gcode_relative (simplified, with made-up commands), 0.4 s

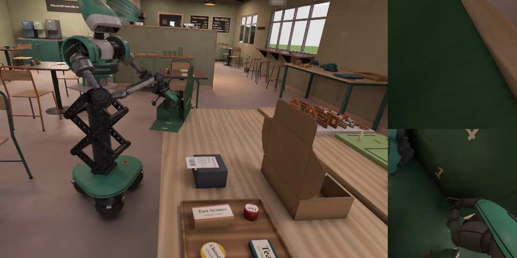R 549 -114 863, -16 -6 -98, 91 37 -17, 0, tips 33 78 94, 29 109 122, 5 40 64, -10 38 58, -22 37 55. L 578 102 841, 76 49 -43, -54 84 3, 0, tips 12 -35 124, 17 -47 124, 4 -48 124, -10 -43 56, -22 -42 51. Base. Camera 934 -1396 1315, -16 91 -39, 98 20 5

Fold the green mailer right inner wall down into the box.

T1 G91 G1 X-2.4 Y-55.6 Z0.1 A0.3 B-0.4 C14.0 S0.0
T1 M100 (index) -0.8 0.6 -0.2
